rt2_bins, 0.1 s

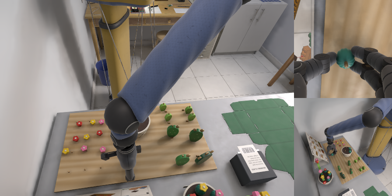R 303 -914 57, 1 0 -100, -48 88 0, 22, tips 0 -21 176, 15 23 178, -15 23 177. Base. Camera 411 -1127 740, -15 65 -75, 96 28 4

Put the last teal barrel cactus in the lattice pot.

0 123 138 143 128 128 128 242 128 128 128 128 128 128 128 128 128 128 128 128
